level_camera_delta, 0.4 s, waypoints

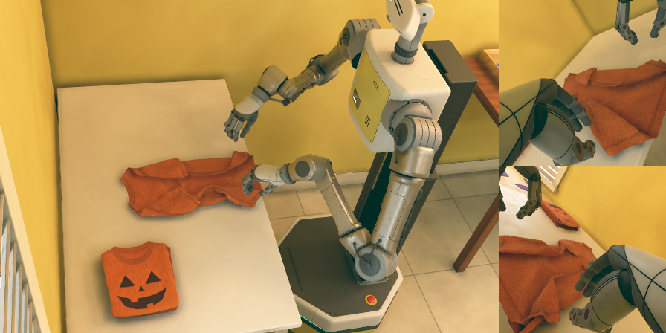R 142 1489 1549, -18 96 -19, -70 -26 -67, 26, tips 15 31 134, 24 73 135, 7 72 135, -11 74 131. L 204 1492 1306, -17 98 4, 93 18 -31, 22, tips 16 -32 133, 25 -70 135, 6 -71 135, -11 -72 131. Base. Camera 2365, 9 72 68, 99 -12 0

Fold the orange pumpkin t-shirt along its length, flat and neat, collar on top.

R496515500494449505504t499497500i501500501m500501501r500500500 L492515500499551497505t499503501i500498500m500499500r500500500 B500500500
